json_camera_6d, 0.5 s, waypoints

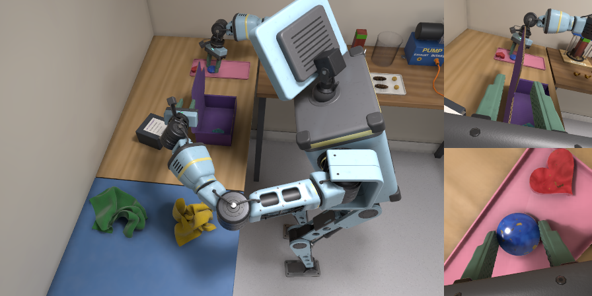R -48 -409 1819, -19 75 64, -68 -57 47, 52. L -127 -164 1302, 13 -60 79, 99 8 -10, 34. Base. Camera 1207, -3 -61 -79
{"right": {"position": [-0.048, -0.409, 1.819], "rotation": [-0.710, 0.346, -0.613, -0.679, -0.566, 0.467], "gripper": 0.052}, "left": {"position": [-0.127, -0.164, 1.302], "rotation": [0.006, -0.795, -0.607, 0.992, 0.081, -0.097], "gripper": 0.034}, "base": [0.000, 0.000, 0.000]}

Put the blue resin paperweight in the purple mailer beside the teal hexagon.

{"right": {"position": [-0.046, -0.421, 1.791], "rotation": [-0.698, 0.352, -0.624, -0.692, -0.557, 0.460], "gripper": 0.043}, "left": {"position": [-0.127, -0.164, 1.302], "rotation": [0.005, -0.795, -0.607, 0.992, 0.080, -0.097], "gripper": 0.034}, "base": [0.000, 0.000, 0.000]}
